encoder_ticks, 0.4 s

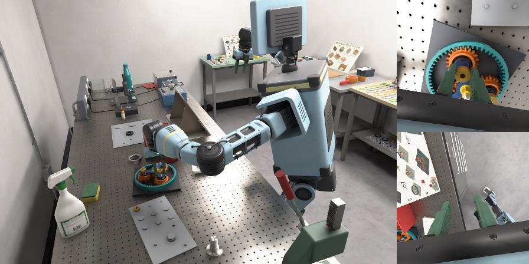R joints 130 54 -77 118 -69 109 112, 367 -250 365, 19 -1 -98, -69 -72 -12, 41. L joints 78 62 -60 85 -102 96 -28, 488 456 87, -1 0 -100, 75 67 -1, 26. Torso joints 494. Base. Camera -192 1319 833, 43 -78 -46, -89 -46 -5
3532,2664,1166,3386,1264,3284,3324,41,2930,2752,1362,3020,889,3144,1726,26,494,0,0,2048

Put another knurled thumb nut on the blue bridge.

3532,2662,1166,3384,1264,3284,3324,41,2919,2749,1359,3013,885,3129,1721,16,494,0,0,2048
